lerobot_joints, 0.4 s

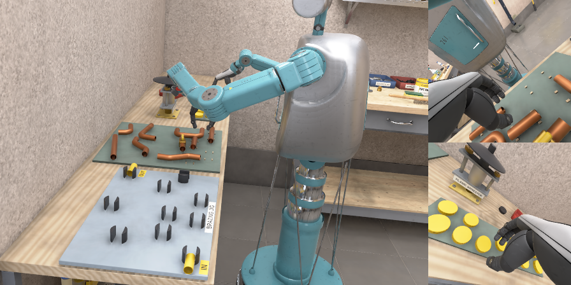R joints 30 52 -18 102 43 -72 24, 531 -387 94, 0 -1 -100, 100 -4 0, 37, tips 15 21 124, 24 72 125, 6 73 125. L joints 65 18 -56 74 90 -115 -106, 434 116 95, 0 0 -100, 95 32 0, 36, tips 15 -21 124, 24 -72 125, 6 -72 125. Torso joints 317. Base. Camera -100 1537 634, 30 -88 -37, -93 -35 8
{"right_j1.pos": 30.2, "right_j2.pos": 52.1, "right_j3.pos": -18.1, "right_j4.pos": 101.9, "right_j5.pos": 42.5, "right_j6.pos": -71.6, "right_j7.pos": 23.7, "right_grip.pos": 38, "right_thumb_x.pos": 15.1, "right_thumb_y.pos": 21.0, "right_thumb_z.pos": 124.5, "right_index_x.pos": 23.9, "right_index_y.pos": 72.5, "right_index_z.pos": 125.4, "right_middle_x.pos": 6.0, "right_middle_y.pos": 72.6, "right_middle_z.pos": 125.4, "left_j1.pos": 64.9, "left_j2.pos": 17.7, "left_j3.pos": -56.2, "left_j4.pos": 74.0, "left_j5.pos": 90.2, "left_j6.pos": -115.1, "left_j7.pos": -106.1, "left_grip.pos": 38, "left_thumb_x.pos": 15.1, "left_thumb_y.pos": -21.0, "left_thumb_z.pos": 124.1, "left_index_x.pos": 23.8, "left_index_y.pos": -72.5, "left_index_z.pos": 125.2, "left_middle_x.pos": 6.0, "left_middle_y.pos": -71.9, "left_middle_z.pos": 125.1, "t1.pos": 317.2, "forward.pos": 0.0, "left.pos": 0.0, "turn_left.pos": 0.0}

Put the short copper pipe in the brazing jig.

{"right_j1.pos": 30.1, "right_j2.pos": 52.1, "right_j3.pos": -18.1, "right_j4.pos": 101.9, "right_j5.pos": 42.5, "right_j6.pos": -71.5, "right_j7.pos": 23.7, "right_grip.pos": 38, "right_thumb_x.pos": 15.3, "right_thumb_y.pos": 21.2, "right_thumb_z.pos": 124.5, "right_index_x.pos": 23.9, "right_index_y.pos": 73.0, "right_index_z.pos": 125.3, "right_middle_x.pos": 6.1, "right_middle_y.pos": 72.9, "right_middle_z.pos": 125.4, "left_j1.pos": 70.0, "left_j2.pos": 15.3, "left_j3.pos": -64.3, "left_j4.pos": 62.4, "left_j5.pos": 92.4, "left_j6.pos": -110.5, "left_j7.pos": -114.3, "left_grip.pos": 38, "left_thumb_x.pos": 14.4, "left_thumb_y.pos": -21.1, "left_thumb_z.pos": 124.3, "left_index_x.pos": 23.8, "left_index_y.pos": -72.5, "left_index_z.pos": 125.1, "left_middle_x.pos": 5.9, "left_middle_y.pos": -71.8, "left_middle_z.pos": 125.2, "t1.pos": 317.7, "forward.pos": 0.0, "left.pos": 0.0, "turn_left.pos": 0.0}
